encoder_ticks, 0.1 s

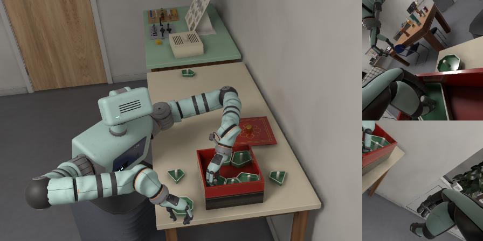R joints 150 79 -113 116 114 -58 55, 550 -151 978, 0 0 -100, 89 46 0, 22, tips 13 22 104, 17 56 105, 4 56 105. L joints 102 76 -66 113 137 -68 -11, 499 111 908, 3 -3 -100, -7 100 -3, 19, tips 13 -23 104, 18 -55 105, 3 -55 106. Torso joints 100. Base. Camera 1110 -731 1924, -55 61 -57, 78 62 -7
3756,2948,763,3365,3351,1383,2671,22,13,22,104,17,56,105,4,56,105,3205,2912,1297,3339,3607,1274,1928,19,13,-23,104,18,-55,105,3,-55,106,100,0,0,2048

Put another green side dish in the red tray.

3756,2948,763,3365,3351,1383,2672,22,13,22,104,17,56,105,4,56,105,3215,2913,1300,3337,3617,1264,1935,19,13,-23,104,18,-55,106,3,-55,106,100,0,0,2048
